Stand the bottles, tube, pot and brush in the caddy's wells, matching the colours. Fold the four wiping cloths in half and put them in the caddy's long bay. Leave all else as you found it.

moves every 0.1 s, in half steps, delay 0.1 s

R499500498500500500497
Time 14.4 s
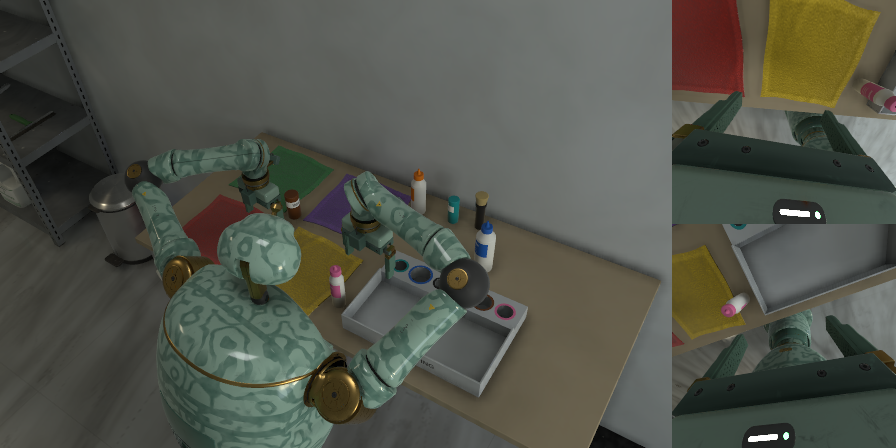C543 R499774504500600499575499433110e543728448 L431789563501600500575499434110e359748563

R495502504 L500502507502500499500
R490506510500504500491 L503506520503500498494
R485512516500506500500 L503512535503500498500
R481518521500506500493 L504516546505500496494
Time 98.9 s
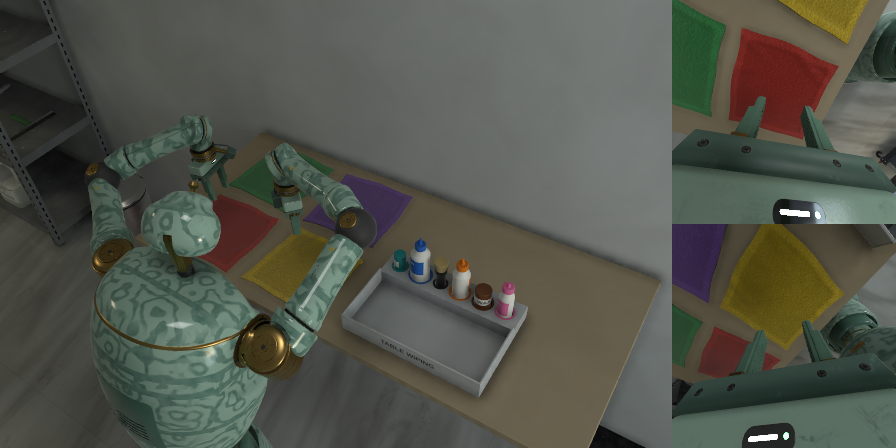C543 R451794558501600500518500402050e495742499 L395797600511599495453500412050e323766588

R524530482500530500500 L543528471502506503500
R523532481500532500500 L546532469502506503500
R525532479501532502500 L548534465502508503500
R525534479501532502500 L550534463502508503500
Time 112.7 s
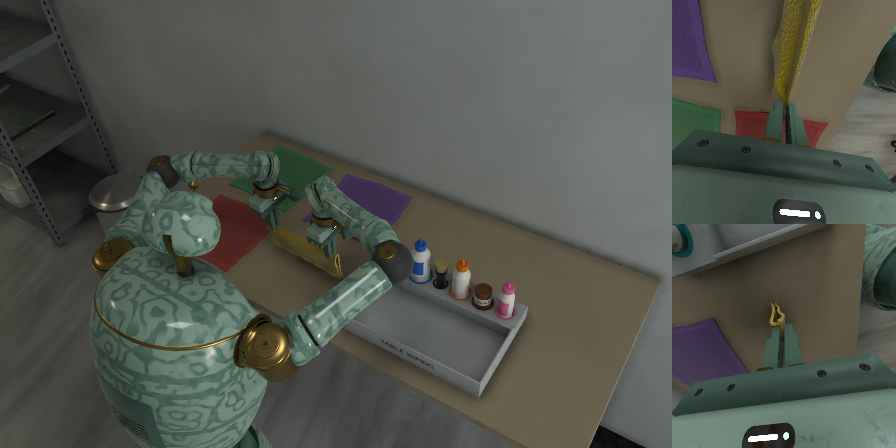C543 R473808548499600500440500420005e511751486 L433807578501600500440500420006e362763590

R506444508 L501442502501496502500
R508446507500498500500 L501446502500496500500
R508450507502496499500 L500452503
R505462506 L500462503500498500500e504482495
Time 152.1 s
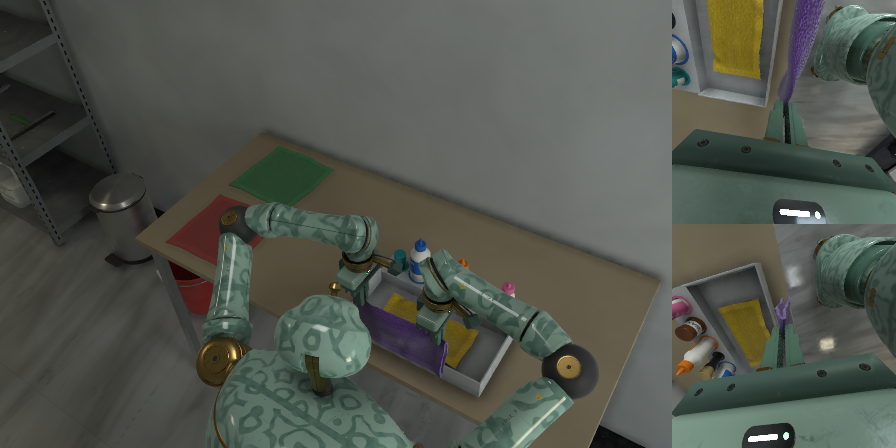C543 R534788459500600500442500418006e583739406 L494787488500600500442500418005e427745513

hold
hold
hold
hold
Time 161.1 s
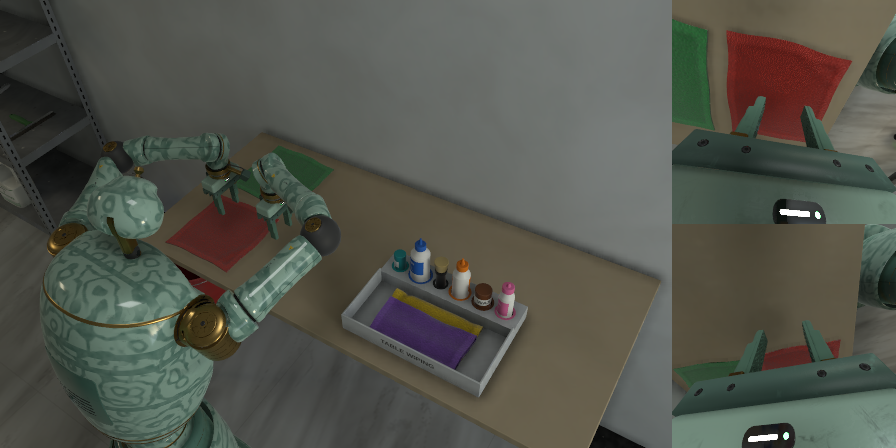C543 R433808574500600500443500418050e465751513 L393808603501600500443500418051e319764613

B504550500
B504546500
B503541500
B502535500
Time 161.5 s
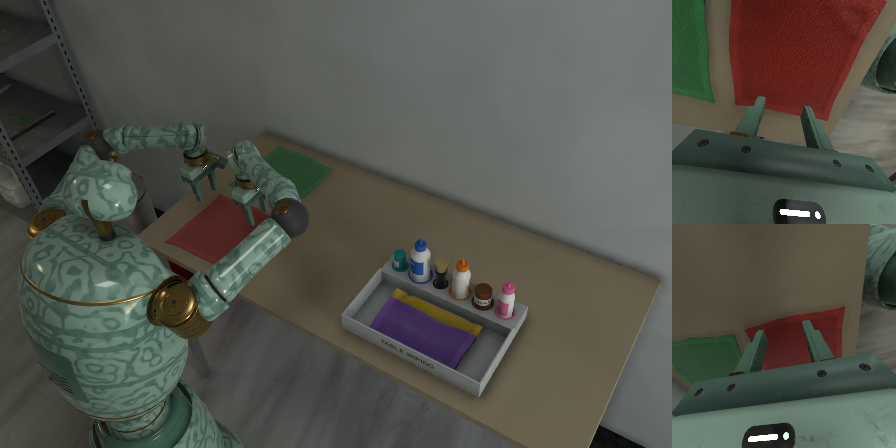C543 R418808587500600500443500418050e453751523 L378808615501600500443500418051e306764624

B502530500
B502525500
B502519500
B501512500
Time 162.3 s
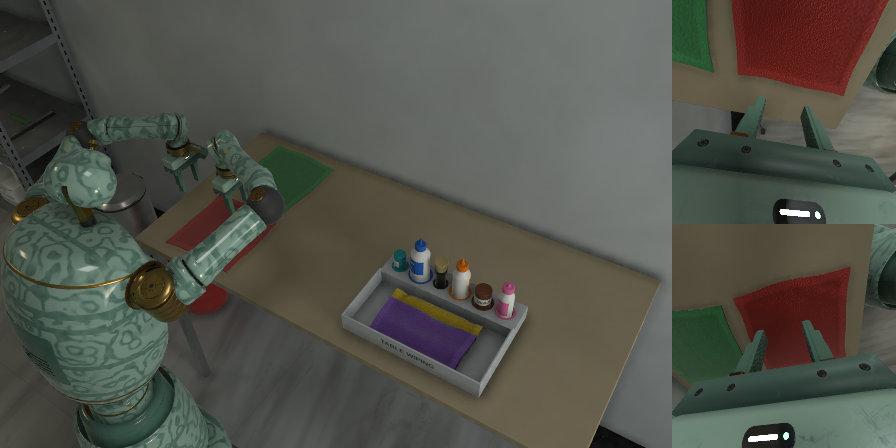C543 R405808598500600500443500418050e440751534 L365808626501600500443500418051e293764635

hold
hold
R501510494 L501508494
R503522490 L502520489
R503532488 L502532486
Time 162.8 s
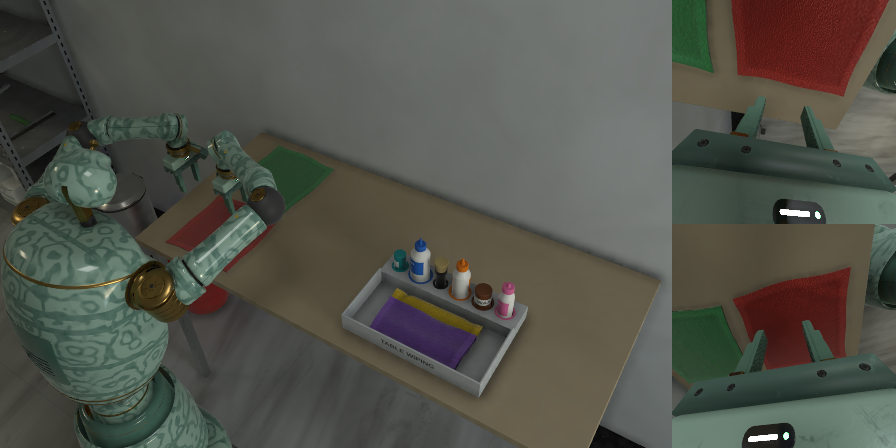C543 R405810597500600500443500418050e440753533 L365810626500600500443500418051e293765635

R503538483 L503540483
R505548479500498500500 L503550478
R507558475 L504556475500498500500
R506560478 L503558478
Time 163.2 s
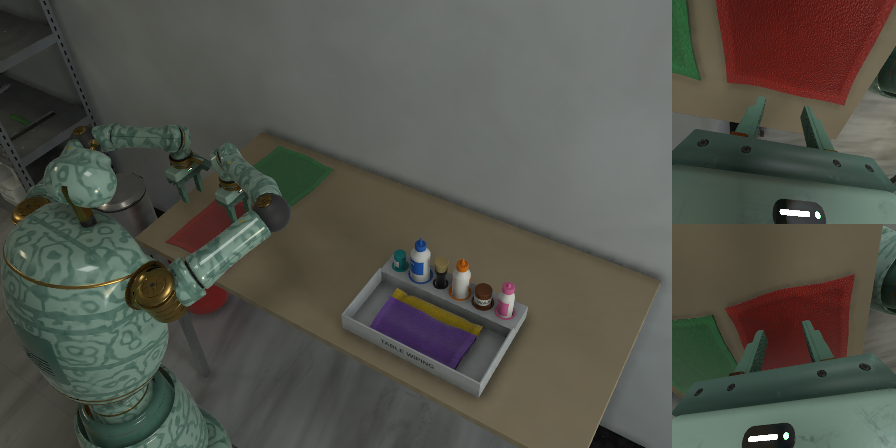C543 R406820593500600500443500418050e444758531 L366820622500600500443500418051e295772635

R504556485 L503556483
R502548489 L502550489
R501540494 L501540494
R499530498 L499530498
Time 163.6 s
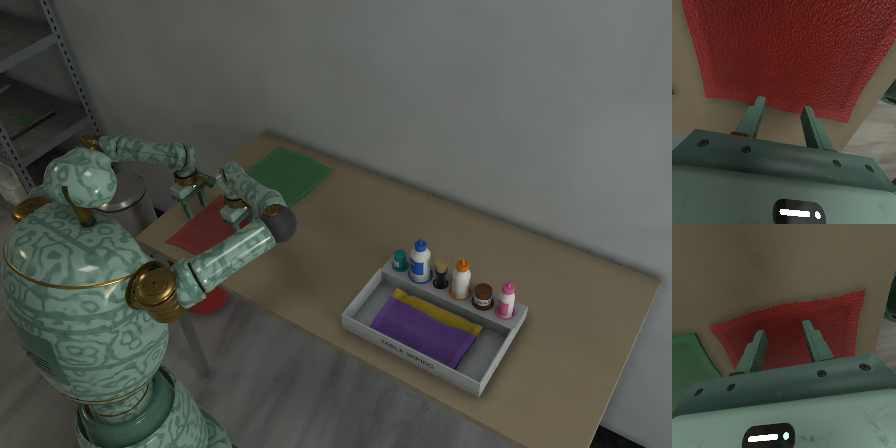C543 R407832590500600500443500418050e446765530 L366832619500600500444500417051e296779635

R498520501 L497520500
R499510498 L499510498
hold
hold
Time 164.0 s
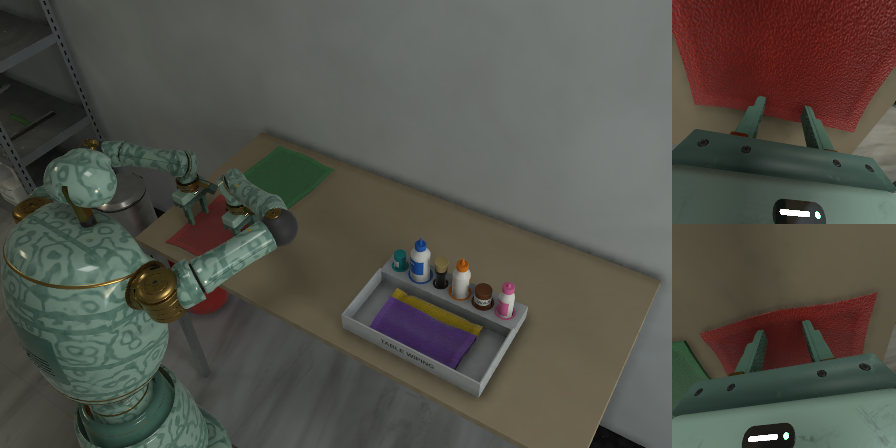C543 R407836590500600500443500418050e446766531 L366836619500600500444500417051e295781635

hold
R498502501 L498502501
R501506502 L500504500
R501510502 L501506502
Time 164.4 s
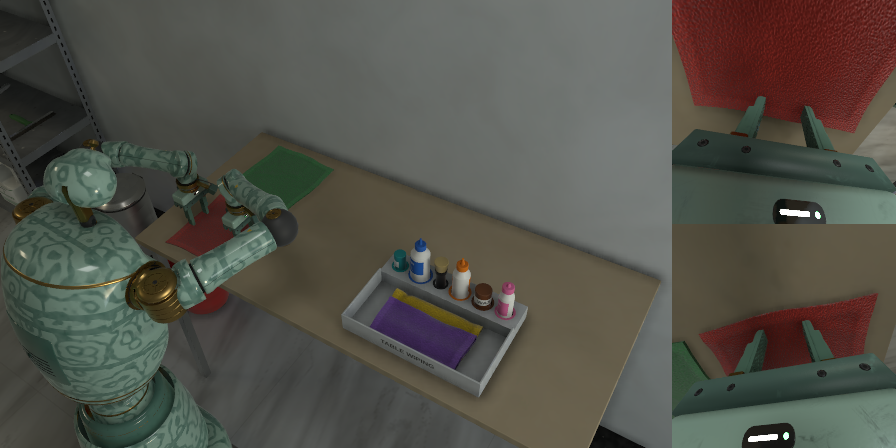C543 R407837591500600500443500418050e446767531 L366837619500600500444500417051e295781635

R501510502 L501508502
R500510500 L500508500
R499510498 L499506498
R499508498 L499506498
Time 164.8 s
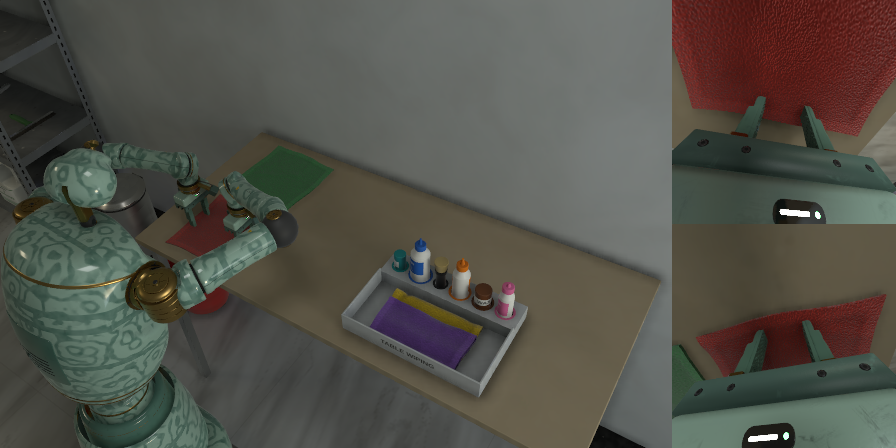C543 R408839591500600500443500418050e446768531 L367838619500600500444500417051e296783634

R499504498 L499504498
R499504498
hold
hold
R499504498498498501494 L499502498500500500493
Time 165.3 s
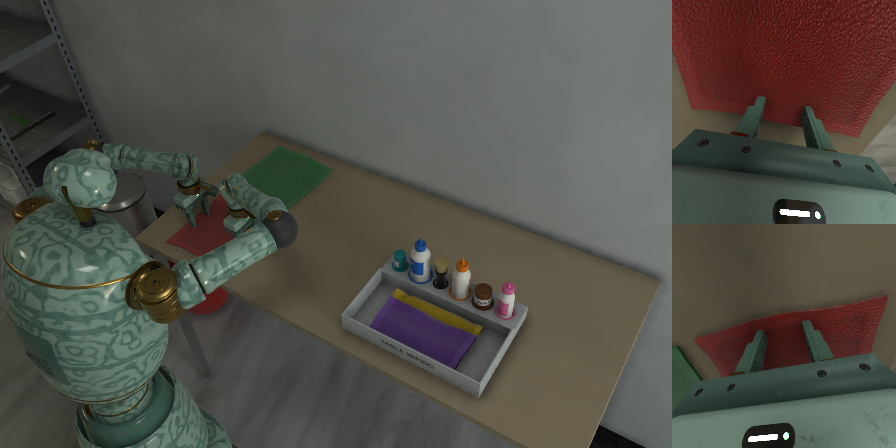C543 R408840591500600500443500418050e446769531 L367839619500600500444500417051e296783634

hold
R500502500500500500500
hold
R500504500500500500495 L500502500500500500496
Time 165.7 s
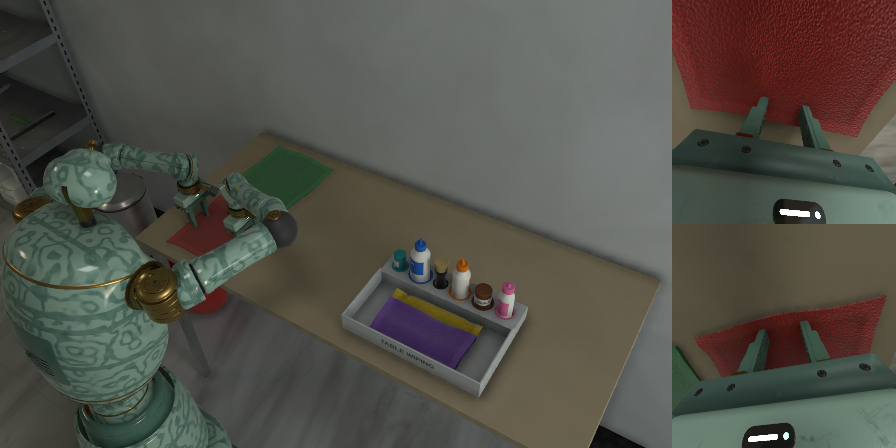C543 R408840591500600499444500417045e445769532 L367839619500600500444500417044e295783634

hold
hold
hold
R500502500500500500494 L500502500501500502494
hold
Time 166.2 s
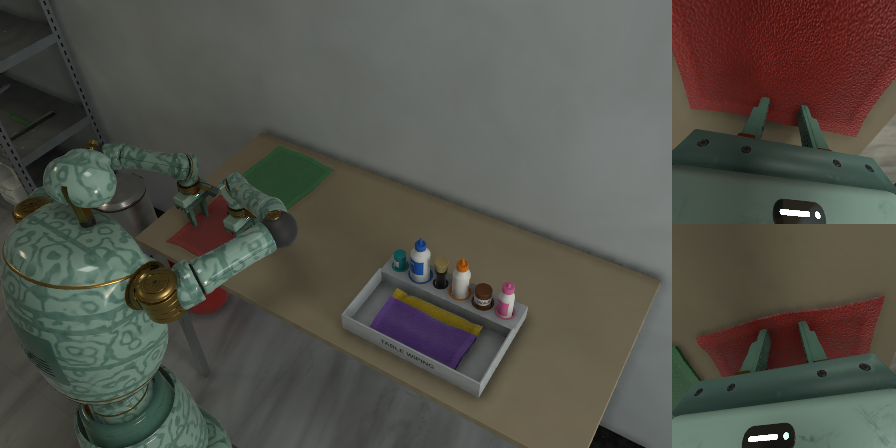C543 R407840591500600499444500417035e445769532 L367839619500600500444500417035e295783634

hold
hold
R500504500502500499495 L500502500500500500495
hold
hold
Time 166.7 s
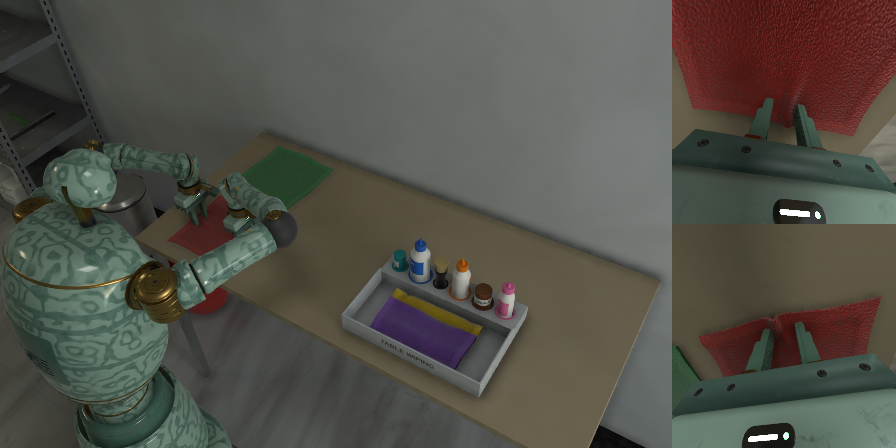C543 R407840591500600500444500417031e445769532 L367839619500600500444500417031e296783634

hold
R500502500501500502495 L498502501500500500495
hold
hold
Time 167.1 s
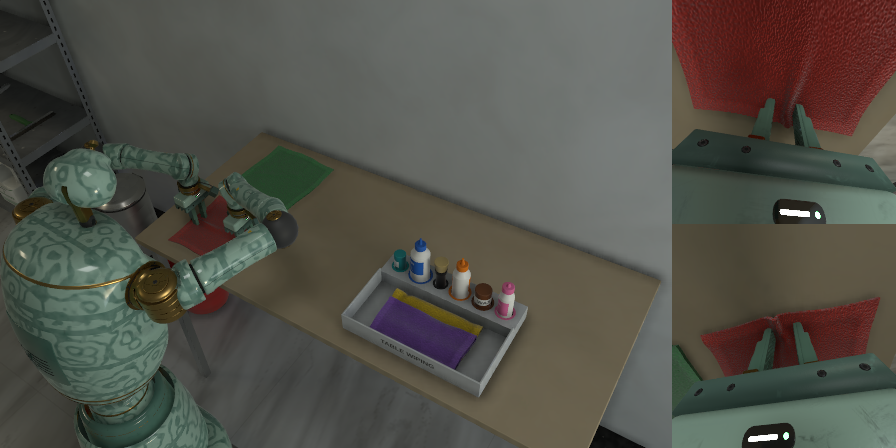C543 R407840591500600500444500417027e446769531 L367839619500600500443500418027e296783634

hold
R500504500500500500495 L500502500500500500495
hold
hold
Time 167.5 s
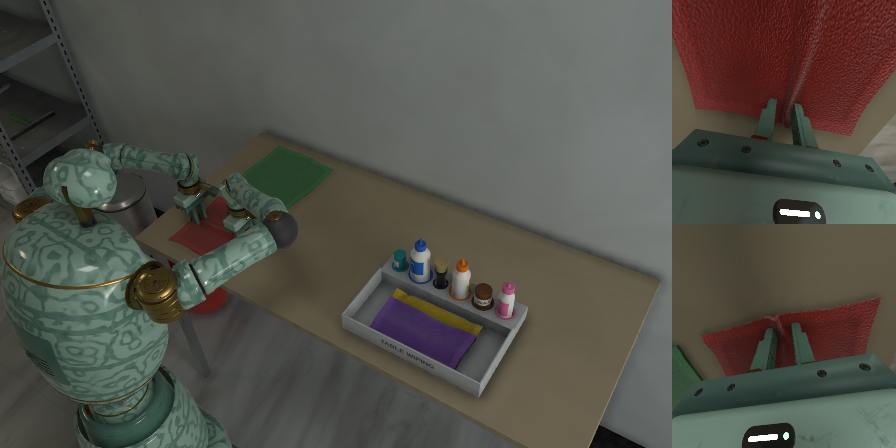C543 R407840591500600501444500417023e446769531 L367839619500600500443500418022e296783634

hold
R499504498500500500494 L498502501500500500495
hold
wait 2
R500504497498500501495 L500502500500498500495
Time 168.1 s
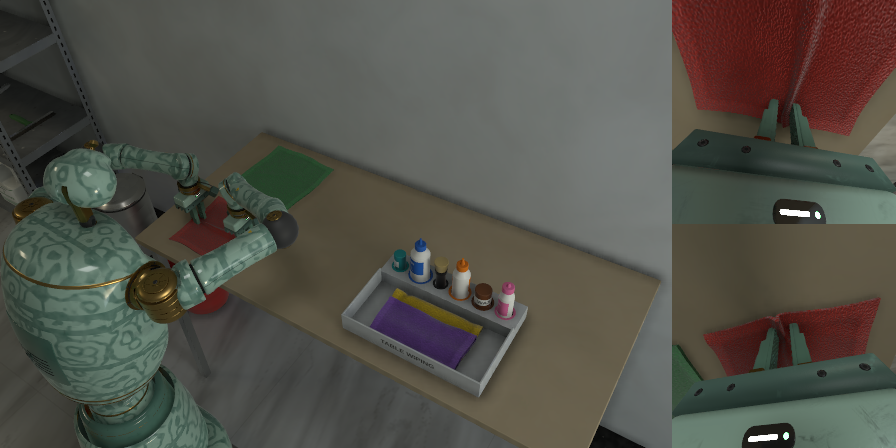C543 R407840591500600501444501417017e446769531 L367839619500600500443500418018e296783634

hold
hold
hold
R499504498499500498493 L498502501500500500493
R499504498499500498493 L498502501500500500493
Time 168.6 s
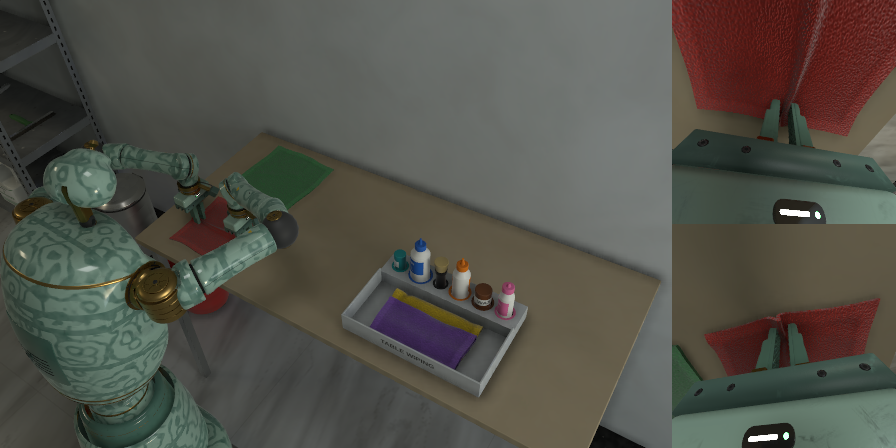C543 R407840591500600500444500417005e445769531 L366839619500600500444500417006e296783634

hold
R500504497
hold
L500502503502500499490
hold
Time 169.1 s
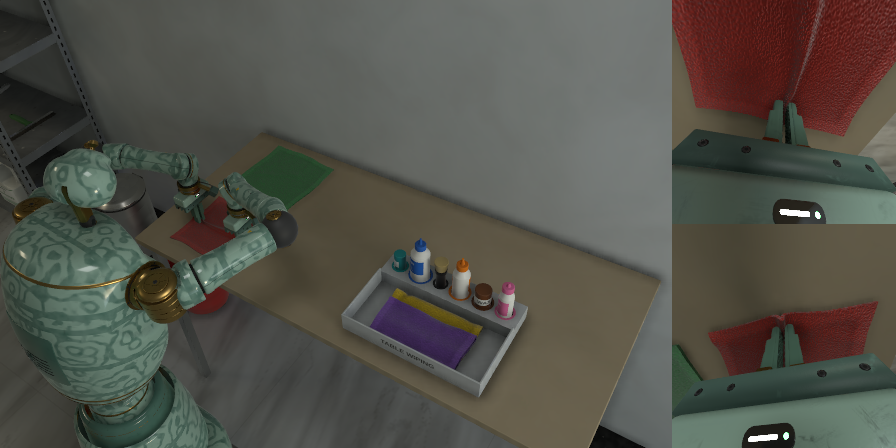C543 R408840591500600500444501417005e445769531 L366839619501600500444500417004e295783634

L498504501501500502500
hold
hold
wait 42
R500490497 L500490503
